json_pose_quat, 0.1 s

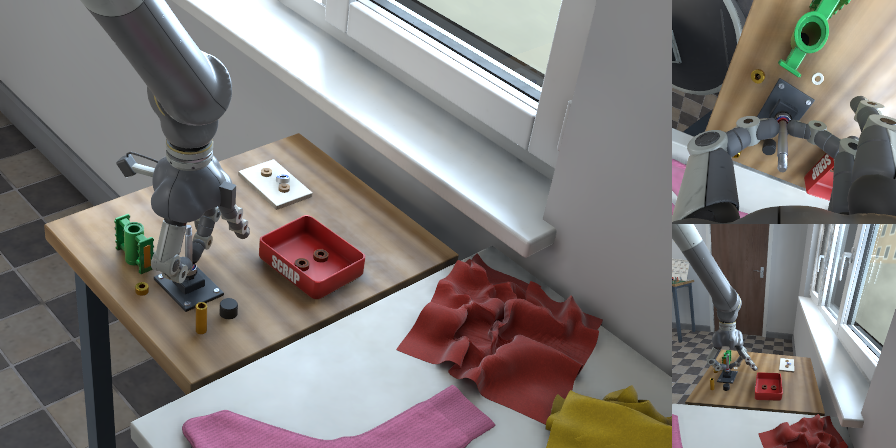R 513 -117 44, 0 0 -100, 100 4 0, 8, tips 0 -18 158, 30 95 176, 0 13 160, -30 105 172. Base. Camera -487 -713 1007, 74 29 -60, 42 -91 8
{"arm": {"position": [0.513, -0.117, 0.044], "rotation": [0.000, 0.692, 0.722, 0.000], "gripper": 0.008, "thumb": [0.000, -0.018, 0.158], "index": [0.030, 0.095, 0.176], "middle": [0.000, 0.013, 0.160], "ring": [-0.030, 0.105, 0.172]}, "base": [0.000, 0.000, 0.000]}

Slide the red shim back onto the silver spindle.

{"arm": {"position": [0.514, -0.117, 0.044], "rotation": [0.000, 0.689, 0.724, 0.000], "gripper": 0.013, "thumb": [0.000, -0.021, 0.158], "middle": [0.000, 0.016, 0.160], "ring": [-0.030, 0.106, 0.171]}}
